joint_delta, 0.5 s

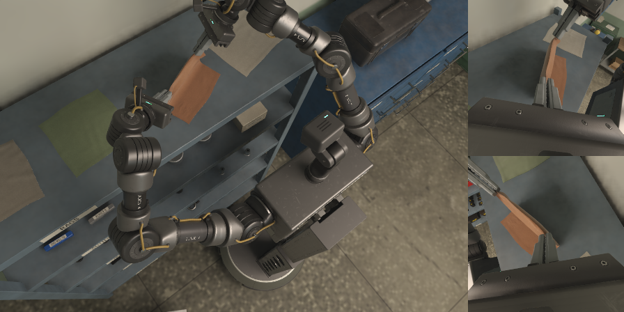R joints 150 -10 -124 40 -26 82 -56, 515 110 103, 11 56 -82, 98 -20 0, 2. L joints 153 52 -93 88 -72 51 -80, 446 268 102, 40 -73 -56, -88 -48 0, 2. Torso joints 946. Camera -33 485 1009, 24 -27 -93, -61 -79 7

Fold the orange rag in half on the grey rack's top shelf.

R506536533595478431490501 L477531526562521477539502
